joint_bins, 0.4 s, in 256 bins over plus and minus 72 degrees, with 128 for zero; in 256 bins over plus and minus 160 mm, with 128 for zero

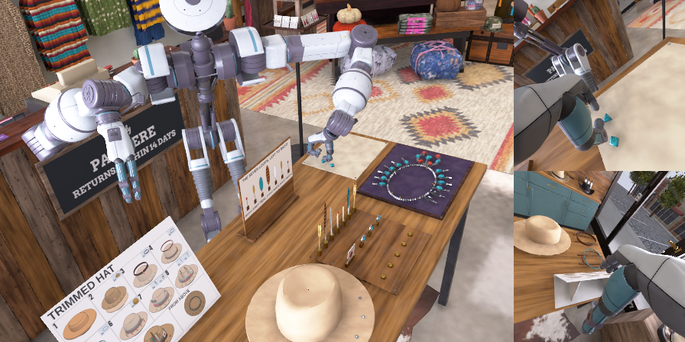R joints 96 59 -46 110 -115 94 -140, 719 -325 389, 0 0 -100, 100 0 0, 119, tips 21 -14 152, 30 130 154, 6 130 155. L joints 102 89 -107 127 107 -83 -117, 314 401 22, 0 -1 -100, 87 50 -1, 10, tips 24 -37 133, 26 -80 135, 9 -54 93. Torso joints 478. Base. Camera 1797 -196 1067, -81 17 -56, 27 96 -10

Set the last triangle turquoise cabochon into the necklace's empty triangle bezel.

128 128 128 128 128 128 128 255 128 128 128 128 128 128 128 128 128 128 128 128 128 128 128 127 21 128 128 128 128 128 128 128 128 128 128 128 128 128
